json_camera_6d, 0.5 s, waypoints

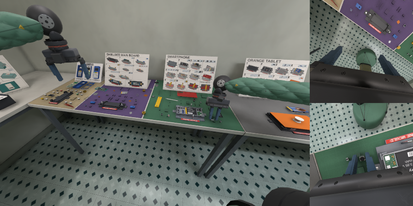R 358 90 632, -9 96 25, -97 -14 18, 24. L -386 -123 493, 0 79 61, 98 -10 14, 110. Base. Camera 485, 0 -79 -61
{"right": {"position": [0.358, 0.090, 0.632], "rotation": [-0.211, 0.225, -0.951, -0.973, -0.142, 0.182], "gripper": 0.024}, "left": {"position": [-0.386, -0.123, 0.493], "rotation": [-0.174, -0.604, 0.778, 0.985, -0.105, 0.138], "gripper": 0.110}, "base": [0.000, 0.000, 0.000]}

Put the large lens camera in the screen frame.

{"right": {"position": [0.358, 0.092, 0.633], "rotation": [-0.211, 0.226, -0.951, -0.973, -0.141, 0.182], "gripper": 0.018}, "left": {"position": [-0.386, -0.123, 0.493], "rotation": [-0.174, -0.604, 0.778, 0.985, -0.106, 0.138], "gripper": 0.110}, "base": [0.000, 0.000, 0.000]}
